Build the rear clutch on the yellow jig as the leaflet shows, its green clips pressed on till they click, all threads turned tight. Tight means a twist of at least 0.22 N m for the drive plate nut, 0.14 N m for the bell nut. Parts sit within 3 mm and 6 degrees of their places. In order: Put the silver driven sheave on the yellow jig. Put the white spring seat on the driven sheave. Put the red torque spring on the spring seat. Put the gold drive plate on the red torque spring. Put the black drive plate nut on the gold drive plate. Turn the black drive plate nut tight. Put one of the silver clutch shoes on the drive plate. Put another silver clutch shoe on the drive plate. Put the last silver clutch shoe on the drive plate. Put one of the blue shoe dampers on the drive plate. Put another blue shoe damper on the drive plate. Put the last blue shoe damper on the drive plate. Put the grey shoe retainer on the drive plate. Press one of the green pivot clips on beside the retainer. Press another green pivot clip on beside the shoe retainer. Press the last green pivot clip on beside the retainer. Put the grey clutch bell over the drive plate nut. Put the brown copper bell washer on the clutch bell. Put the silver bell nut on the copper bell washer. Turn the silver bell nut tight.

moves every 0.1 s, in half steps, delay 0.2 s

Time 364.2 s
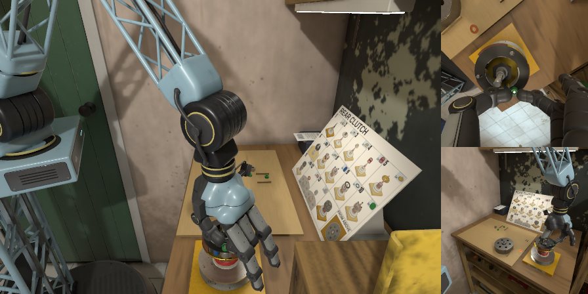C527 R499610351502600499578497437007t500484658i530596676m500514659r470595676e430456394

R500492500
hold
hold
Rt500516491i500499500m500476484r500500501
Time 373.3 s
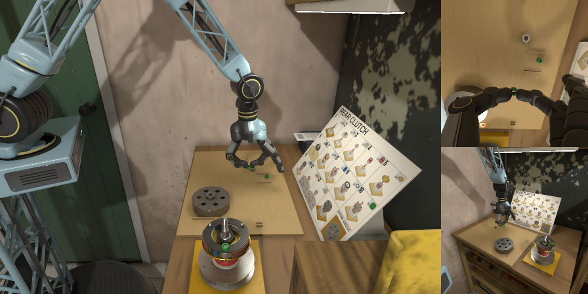C527 R521617439504600500599496515007t500483658i530601673m500512660r470601673e443461426

R483454397498450502500
R483458397498450502500
R485460397500450500500
R485460397500450500500
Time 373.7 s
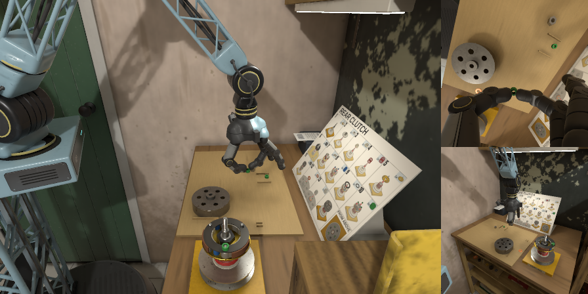C527 R518609421503600501589497545007t500483658i530601673m500512660r470601673e435456410

R483460397498450500500
R483464397498450500500e462490431
R482470393498448500500e463496428
R483478389500450500500e468502431
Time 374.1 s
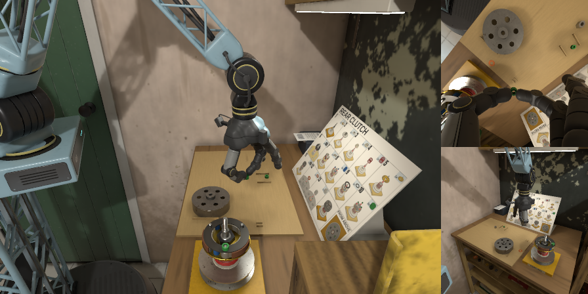C527 R514600397503600502564497576007t500483658i530601673m500512660r470600673e427453396

R484488391500450500500
R483500399500452500500
R483514407498456500500
R488526429498464500500
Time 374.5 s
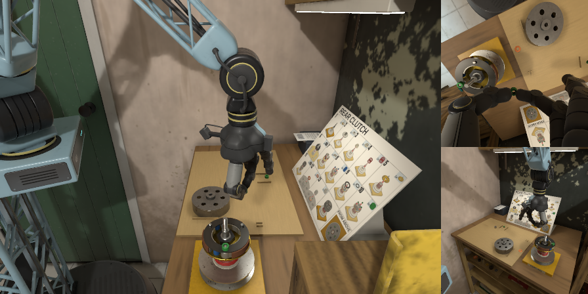C527 R511598378502600504538496592007t500483658i530601673m500512660r470600673e421454382

R494536454498472500500
R497536478500480500500
R498528492500490500500
R498514498
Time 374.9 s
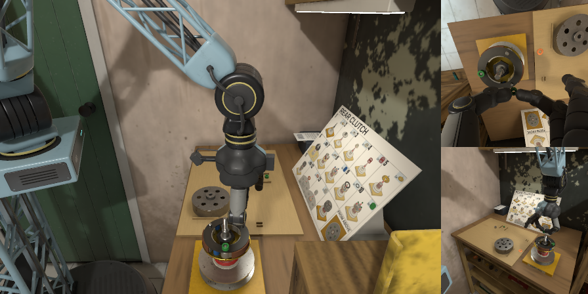C527 R509604367501600504517496598007t500483658i530601673m500512660r470600673e422458374

hold
hold
R500500500
hold
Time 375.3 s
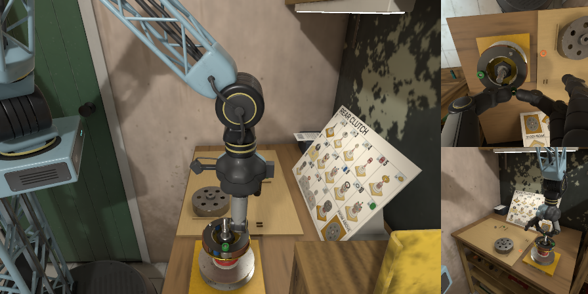C527 R509606367501600504516496599007t500483658i530601673m500512660r470600673e423459373

hold
R502500500
R504500499498498500500
R504504499
R502506502
R500510500
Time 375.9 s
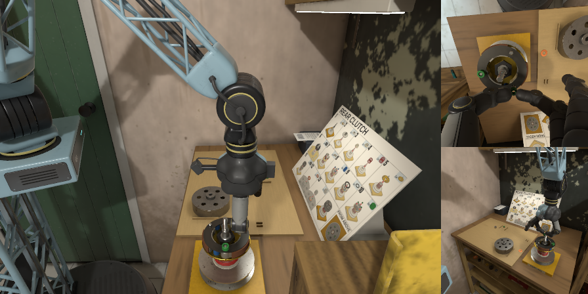C527 R510607367500600503515497599007t500483658i530601673m500512660r470600673e423459373

R500510500
R500510500
R500510500
R500500500
